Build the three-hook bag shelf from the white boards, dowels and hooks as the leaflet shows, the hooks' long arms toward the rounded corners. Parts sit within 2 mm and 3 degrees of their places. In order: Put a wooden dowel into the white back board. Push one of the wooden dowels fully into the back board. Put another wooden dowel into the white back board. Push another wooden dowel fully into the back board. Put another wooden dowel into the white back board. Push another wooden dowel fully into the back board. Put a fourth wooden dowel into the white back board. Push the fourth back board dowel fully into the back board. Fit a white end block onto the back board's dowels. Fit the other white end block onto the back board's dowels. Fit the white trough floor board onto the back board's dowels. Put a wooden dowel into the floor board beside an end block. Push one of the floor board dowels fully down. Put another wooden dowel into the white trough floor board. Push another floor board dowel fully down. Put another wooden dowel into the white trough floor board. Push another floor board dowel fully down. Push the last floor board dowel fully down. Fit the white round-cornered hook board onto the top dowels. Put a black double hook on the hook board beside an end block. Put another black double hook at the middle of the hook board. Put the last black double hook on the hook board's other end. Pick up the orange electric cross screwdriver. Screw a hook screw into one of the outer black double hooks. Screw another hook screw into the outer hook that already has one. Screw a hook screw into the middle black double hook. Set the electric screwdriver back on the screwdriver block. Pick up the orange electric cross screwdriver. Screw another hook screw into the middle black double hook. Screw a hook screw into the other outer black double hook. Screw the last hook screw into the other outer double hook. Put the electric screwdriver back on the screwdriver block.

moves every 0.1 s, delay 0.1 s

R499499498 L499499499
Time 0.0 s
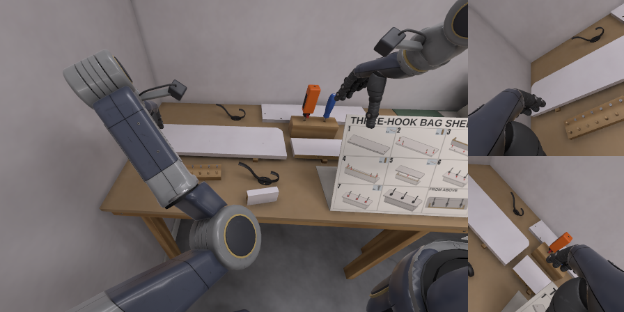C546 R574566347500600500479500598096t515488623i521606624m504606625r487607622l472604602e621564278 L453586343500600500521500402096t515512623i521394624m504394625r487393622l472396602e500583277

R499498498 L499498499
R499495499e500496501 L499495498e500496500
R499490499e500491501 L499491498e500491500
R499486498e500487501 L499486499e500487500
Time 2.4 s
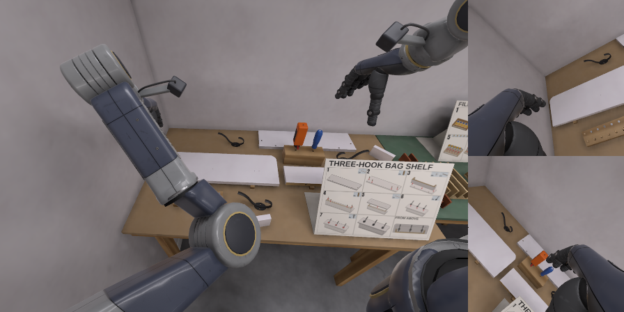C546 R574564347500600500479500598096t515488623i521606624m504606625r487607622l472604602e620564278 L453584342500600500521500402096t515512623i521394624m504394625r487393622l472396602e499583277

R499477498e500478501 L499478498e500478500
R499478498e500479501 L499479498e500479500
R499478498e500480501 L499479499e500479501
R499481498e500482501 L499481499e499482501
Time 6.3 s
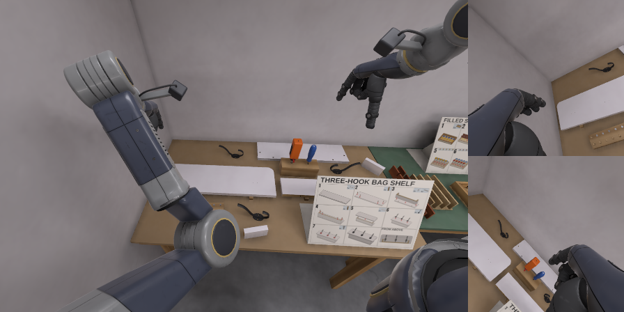C546 R574566347500600500479500598072t515488623i515605624m506543575r490540567l479539560e621564278 L453586342499600500521500402096t515512623i521394624m504394625r487393622l472396602e490592280

Le469517508
Le469514507
Le479508504
hold
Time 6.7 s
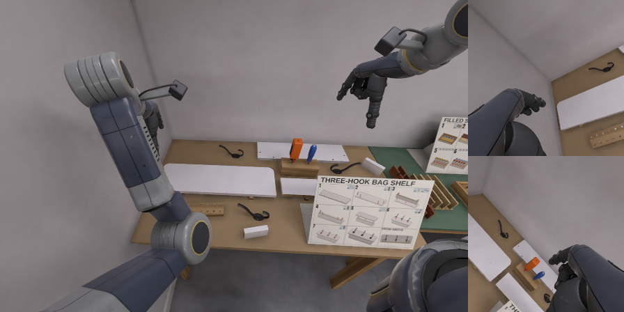C546 R574566347500600500479500598072t515488623i515605624m506543575r490540567l479539560e621564277 L453586342499600500521500402096t515512623i521394624m504394625r487393622l472396602e476600284

hold
hold
hold
L501507493502502500500
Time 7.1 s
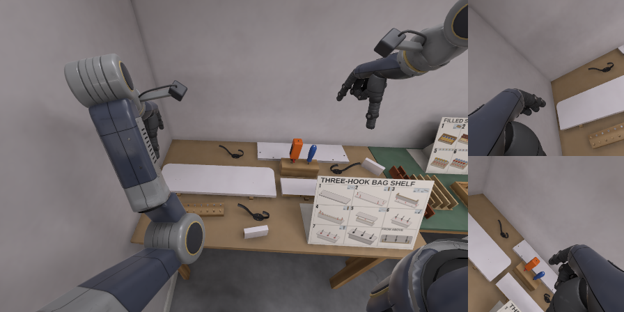C546 R574566347500600500479500598072t515488623i515605624m506543575r490540567l479539560e621564277 L453586342500600500521500402096t515512623i521394624m504394625r487393622l472396602e474601284

L503517487504504500500
L505526481505507500500
L507533476506509500500
L508537473507509500500
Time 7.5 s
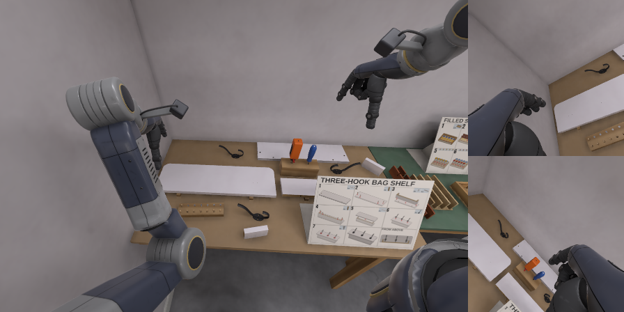C546 R574566347500600500479500598072t515488623i515605624m506543575r490540567l479539560e621564277 L455593338500600505514505401096t515512623i521394624m504394625r487393622l472396602e475609277

L509539473508510500500
L509539473508510500500
L508538473507510499500
L507535475506509499500
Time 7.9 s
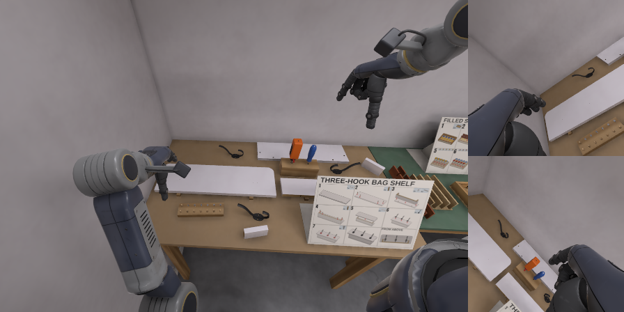C546 R574566347500600500479500598072t515488623i515605624m506543575r490540567l479539560e621564278 L459610328501599516500516401096t515512623i521394624m504394625r487393622l472396602e470628255

L506531479506508500500
L504523484504506500500
L502515489503504500500
L501507494
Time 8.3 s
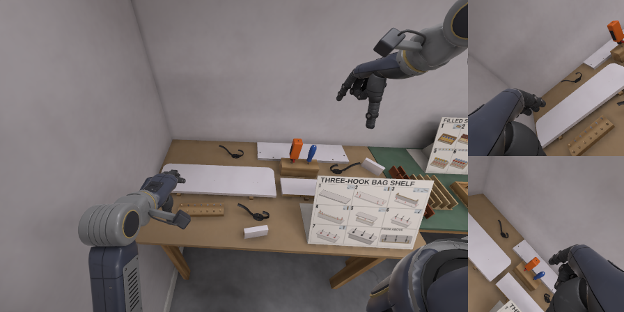C546 R574566347500600500479500598072t515488623i515605624m506543575r490540567l479539560e621564278 L463623320503597524488525404096t515512623i521394624m504394625r487393622l472396602e458637231

hold
L500500499
hold
hold
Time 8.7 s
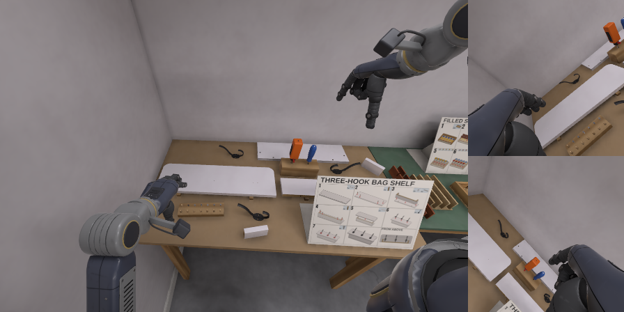C546 R574566347500600500479500598072t515488623i515605624m506543575r490540567l479539560e621564278 L463625318504597526486526404096t515512623i521394624m504394625r487393622l472396602e455638227

hold
L498500497
L498500497
hold
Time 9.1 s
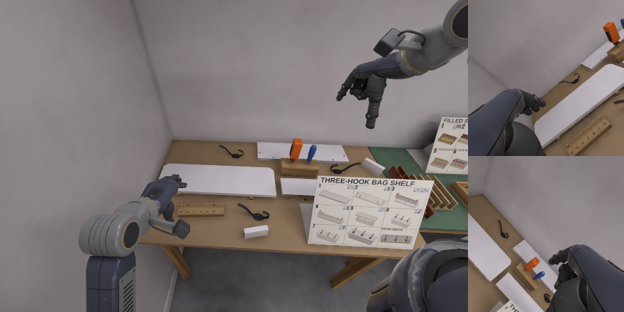C546 R574566347500600500479500598072t515488623i515605624m506543575r490540567l479539560e621564278 L463625318504597526486526404096t515512623i521394624m504394625r487393622l472396602e455638227

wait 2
L499499498
hold
B503498503
B511494511
B521489521
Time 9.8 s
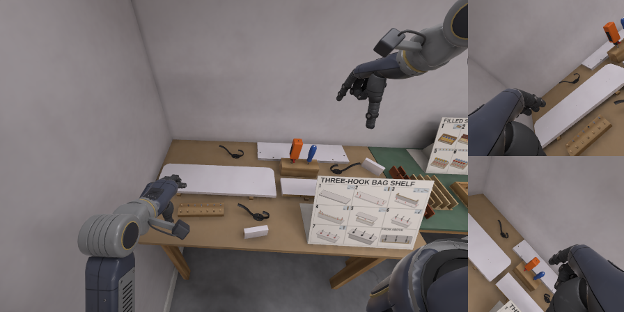C546 R574566347500600500479500598072t515488623i515605624m506543575r490540567l479539560e621564278 L463625318504597526486526404096t515512623i521394624m504394625r487393622l472396602e455638227

B531485531
B539481539
B546478546
B551476551
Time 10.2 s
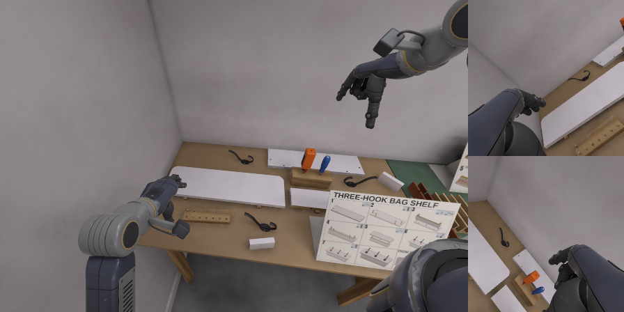C545 R574566348500600500479500598072t515488623i515605624m506543575r490540567l479539560e621564280 L463625319504596526486526404096t515512623i521394624m504394625r487393622l472396602e455638229

B554475554
B554474555
B554474554
B551476551
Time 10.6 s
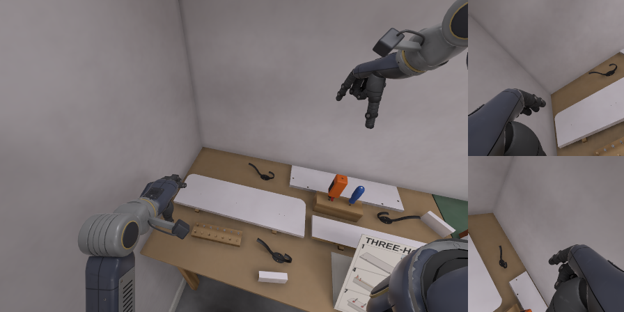C546 R574566347500600500479500598072t515488623i515605624m506543575r490540567l479539560e620564278 L463625318504597526486526404096t515512623i521394624m504394625r487393622l472396602e454638226

B546478546
B540481540
B532484533
B523488524
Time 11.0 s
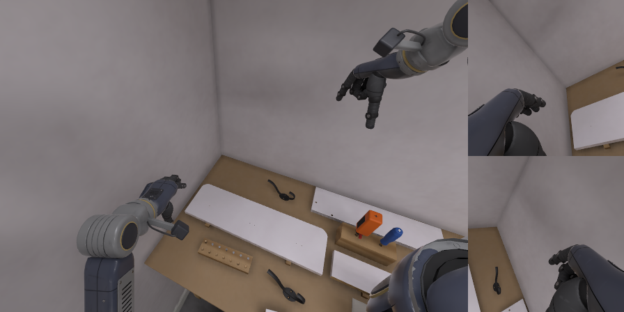C546 R574566347500600499479501598072t515488623i515605624m506543575r490540567l479539560e620564276 L462625317504597525486526404096t515512623i521394624m504394625r487393622l472396602e454638225

B513493514
hold
hold
hold
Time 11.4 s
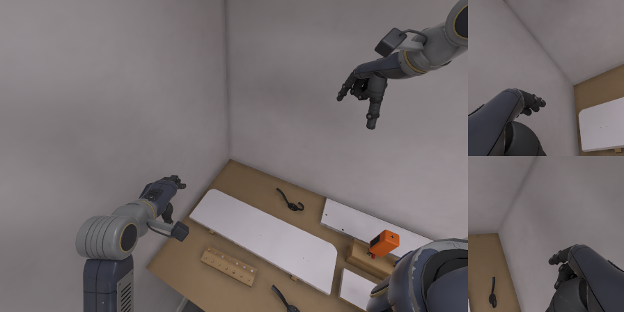C546 R574566346500600499479501598072t515488623i515605624m506543575r490540567l479539560e621564276 L463625316504597525486526404096t515512623i521394624m504394625r487393622l472396602e454638224

hold
hold
R500501503
L499500500
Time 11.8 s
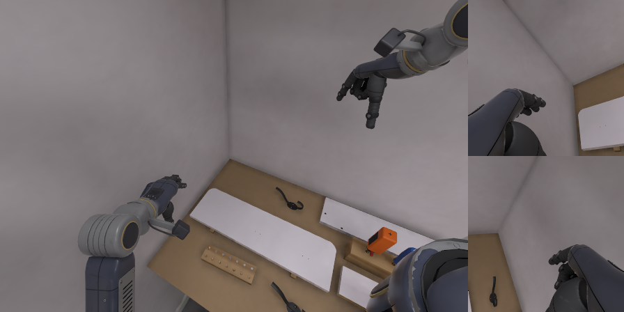C546 R574566347500600500479500598072t515488623i515605624m506543575r490540567l479539560e621564279 L463625318504597526486526404096t515512623i521394624m504394625r487393622l472396602e455638227

R497500496t500505502i500489502
R493505493t500512502i500483502
R488513493500499500500t500511501i500484501
R481524493500498500500t500512500i500489500
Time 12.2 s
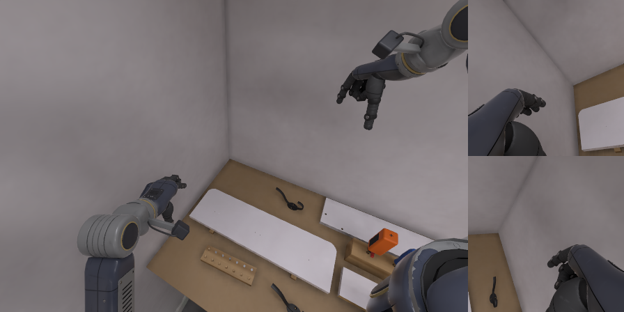C546 R573567346500600500479500598062t515493624i515596626m506543575r490540567l479539560e621565277 L463625318504597526486526404096t515512623i521394624m504394625r487393622l472396602e455638226

R474534493500497500500t500509500i500489500
R470540492500497500500t500511500i500488500e497525500
R468543490500497500500t500511500i500489500e496524499
R467543488500497500500t500510500i500488500e496525499
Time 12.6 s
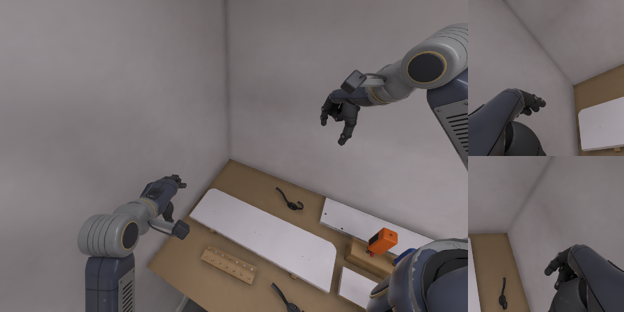C546 R563581344500600500476500597040t515506625i515580626m506543575r490540567l479539560e620574278 L463625318504597526486526404096t515512623i521394624m504394625r487393622l472396602e455638226

R467543487501496500500t500510500i500488500e492526501
R467543488501496500500t500509500i500489500e491526502
R467543489500497500500t500510500e490525503
R467544489500497500500t500511500e488525503
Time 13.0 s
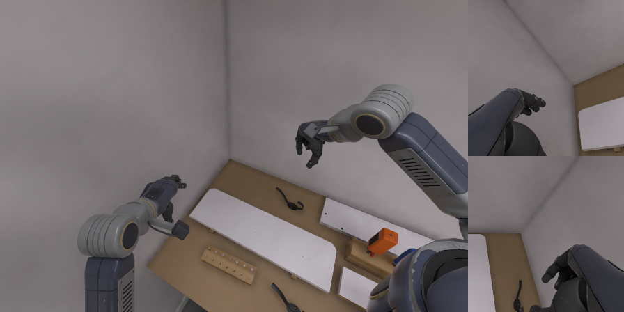C546 R549601339500600500470500595021t515519625i515566626m506543574r490540567l479539560e617585278 L463625318504597526486526404096t515512623i521394624m504394625r487393622l472396602e455638227

R467544489500497500500t500502499i500496499r500500499e488525502
R467544489500496500500t501511497i502487496m500500498r500501498l500500499e486524503
R468543489500496500500t500504500i500501500m500501500r500500499l501500500e485524502
R468543489501497500500t500510498i501494498m500500499r500500499l500500499e483524502
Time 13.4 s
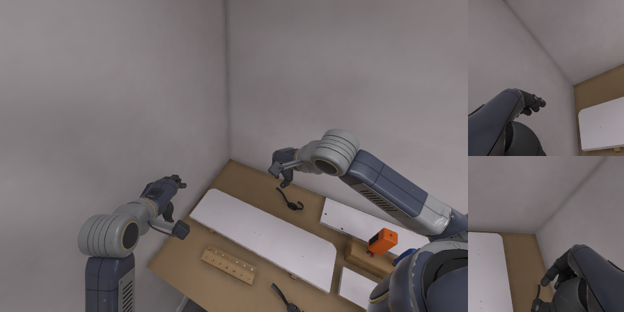C546 R535621335500600499466501594009t515527624i516559625m506543574r490540566l479539559e611596279 L463625318504597526486526404096t515512623i521394624m504394625r487393622l472396602e455638226

R468543489501497500500t501515495i502489495m500500497r500500497l500500498e482524501
R468544489500497500500t499499501i499504501m500500501r500500501l500500501e481523501
R468544489500497500500l500500501e480522501
R468544489500496500500t499492503m500500502r500500502e480521501
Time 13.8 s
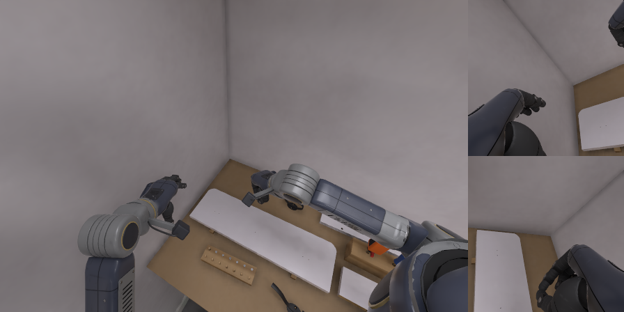C546 R521640331500600499461501592000t516539622i517552622m506544572r490540564l479539558e604607280 L463625318504597526486526404096t515512623i521394624m504394625r487393622l472396602e455638226

R468544489500496500500e479520501
R468543490501497500500i500502500e477520500
R468543489501497500500e476520499
R468544489500497501500e475519498
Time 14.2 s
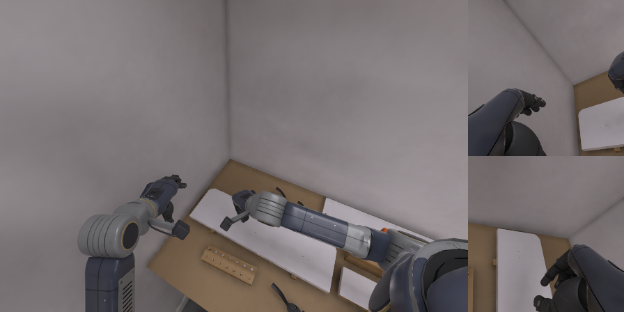C546 R507660327501600500456501590007t515531624i515562625m506544574r490540566l478539559e594615280 L463625318504597526486526404096t515512623i521394624m504394625r487393622l472396602e455638226

R468544489500497501500e474517497
R468543490501497500500e472516497
R469543490501497500500e471516497
R470541490500497501500
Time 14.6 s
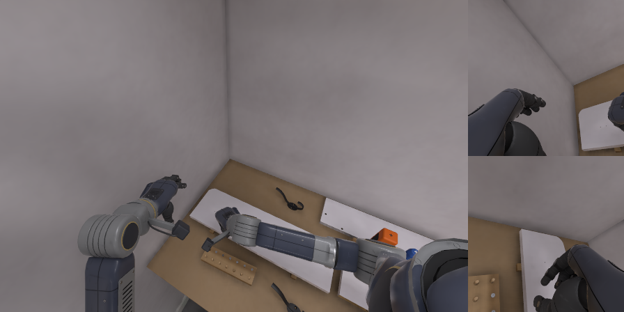C546 R493680322501600500452501588007t515531624i516562625m506544574r490540566l478539559e582623279 L463625318504597526486526404096t515512623i521394624m504394625r487393622l472396602e455638226

R474537492500497501500
R481527494
R487517496501499500500
R492511498
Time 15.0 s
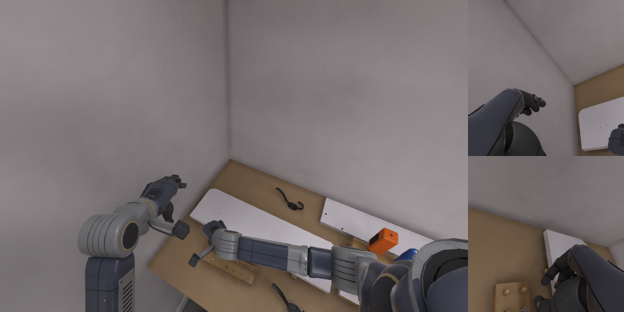C546 R482696318501600499448501585007t515531624i516562625m506544574r490540566l478539559e571628278 L463625318504597526486526404096t515512623i521394624m504394625r487393622l472396602e455638226

R495507498
R498503499
hold
hold
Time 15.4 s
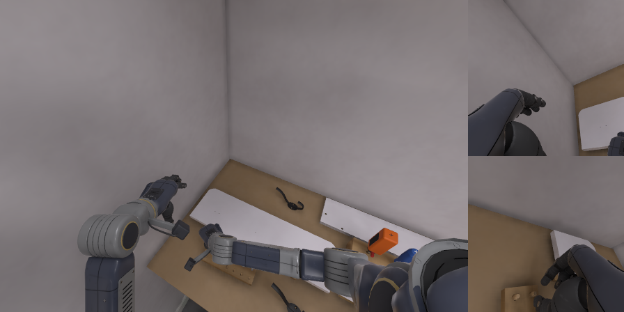C546 R479699318501600500448501585007t515531624i516562625m506544574r490540566l478539559e568629277 L463625318504597526486526404096t515512623i521394624m504394625r487393622l472396602e455638226

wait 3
R500499498
hold
hold
R501506497500499501500
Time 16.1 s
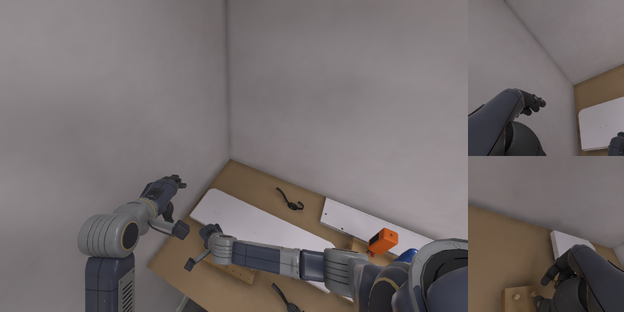C546 R479699318500600500448500585007t515531624i516562625m506544574r490540566l478539559e568630277 L463625318504597526486526404096t515512623i521394624m504394625r487393622l472396602e455638226

R501512496
R501512497
R500509498
hold
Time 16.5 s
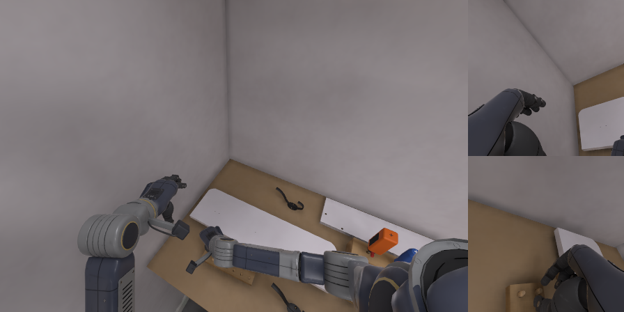C546 R479703317500600500447500585007t515531624i516562625m506544574r490540566l478539559e568630276 L463625318504597526486526404096t515512623i521394624m504394625r487393622l472396602e455638226

R500501499
hold
Rt500505500i500497500
hold
Ri500496500
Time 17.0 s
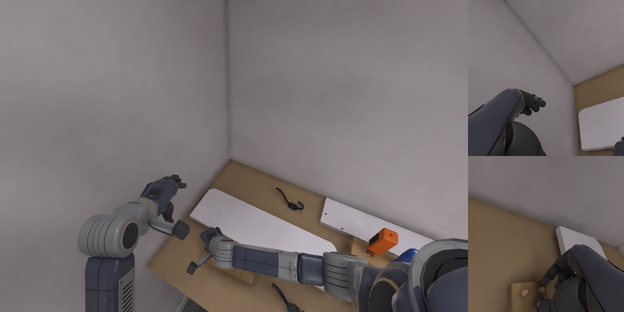C546 R480704317500600500447500585006t515532625i516562625m506544574r490540566l478539559e567630275 L463625318504597526486526404096t515512623i521394624m504394625r487393622l472396602e455638226

Rt500502499i500499500
Rt500504499i500497499m500500498r500500498l501500499
Rt500501500i500499500m499500500r499500500l501500500
Rt500503499i500498499m500500499r500500499l500500499
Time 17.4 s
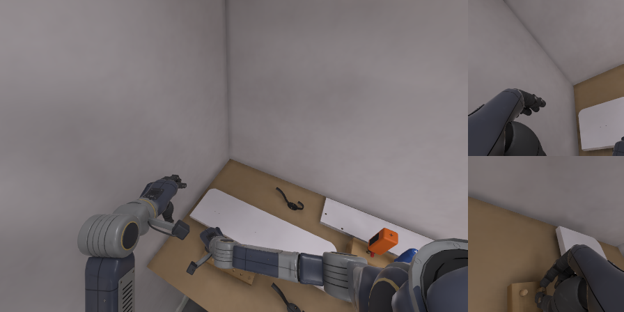C546 R480704317500600500447500585000t515536624i516559625m506544574r490540566l479539559e567630275 L463625318504597526486526404096t515512623i521394624m504394625r487393622l472396602e455638226

Rm500500498r500501498l500501498
Rm500500497r500500497
Ri500498500m500500497r500500497l500501498
Rr500500498
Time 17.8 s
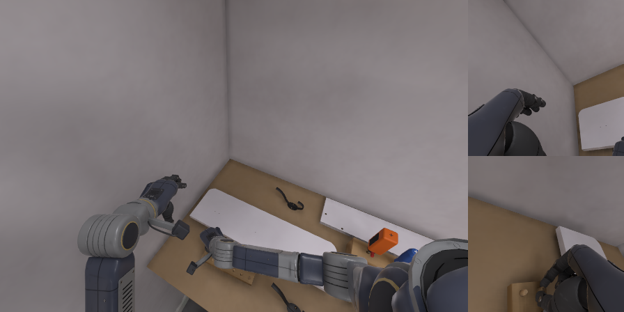C546 R480704317500600500447500585000t515538624i516558625m506544572r490541564l479540557e567630275 L463625318504597526486526404096t515512623i521394624m504394625r487393622l472396602e455638226

Rr500501499
Rm500500499l501500499
hold
hold
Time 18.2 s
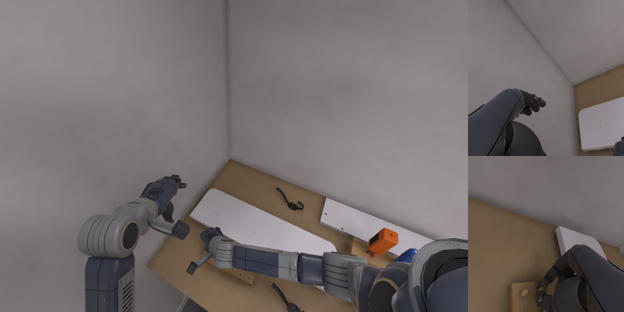C546 R480704317500600500447500585000t515538623i516558625m506544570r490541562l478540556e567630275 L463625318504597526486526404096t515512623i521394624m504394625r487393622l472396602e455638226

hold
hold
hold
hold
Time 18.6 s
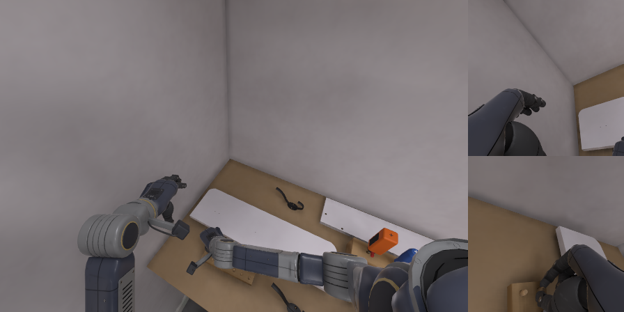C546 R480704317500600500447500585000t515538623i516558625m506544569r490541562l479540556e567630275 L463625318504597526486526404096t515512623i521394624m504394625r487393622l472396602e455638226

hold
hold
hold
hold
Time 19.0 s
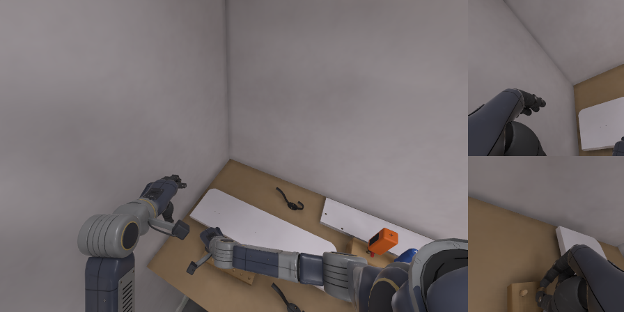C546 R480704317500600500447500585000t515538623i516558625m506544569r490541562l479540556e567630275 L463625318504597526486526404096t515512623i521394624m504394625r487393622l472396602e455638226

hold
R500494499e502497505
R500489499
R501487499
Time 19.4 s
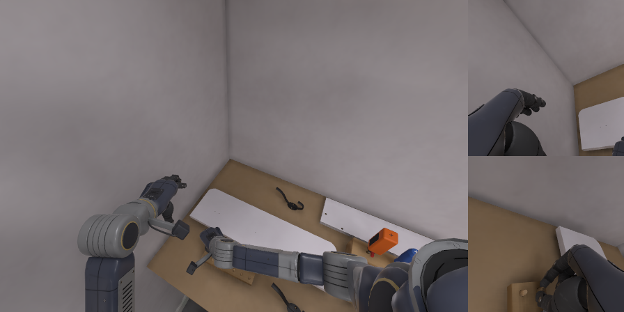C546 R480704317500600500447500585000t515538623i516558625m506544569r490541562l479540556e568630276 L463625318504597526486526404096t515512623i521394624m504394625r487393622l472396602e455638226

R501486499
R500482499
R502478500
R510476502500503500500
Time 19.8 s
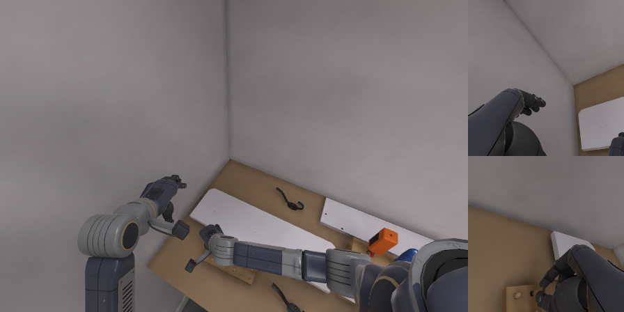C546 R480697317500600500447500585000t515538623i516558625m506544569r490541562l479540556e569629277 L463625318504597526486526404096t515512623i521394624m504394625r487393622l472396602e455638226

R520477505500506500500e516496499
R534481509500510500500e524494495
R545485513500513500500
R550487514500514500500
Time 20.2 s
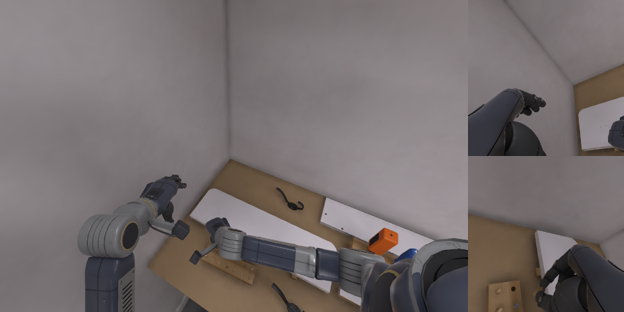C546 R488688319499600500455500589000t515538623i516558625m506544569r490541562l479540556e577628276 L463625318504597526486526404096t515512623i521394624m504394625r487393622l472396602e455638226

R551487514500515499500
R551489514499515499500
R551491515499516499500e525489490
R551492515500515500500e524488489
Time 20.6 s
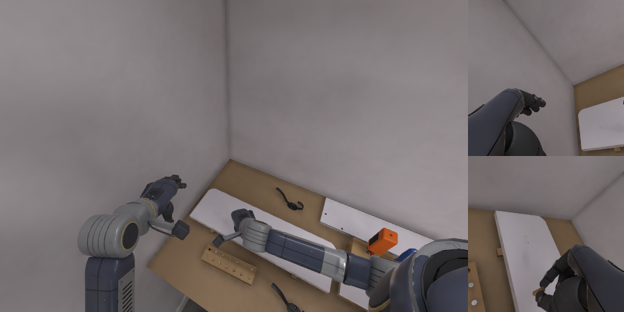C546 R510682326499600500475500597000t515538623i516558625m506544569r490541562l479540556e590624270 L463625318504597526486526404096t515512623i521394624m504394625r487393622l472396602e455638226

R551494514500514500500e523488487
R551497514500514499500e520489487
R551499514500514499500
R551499515500514500500
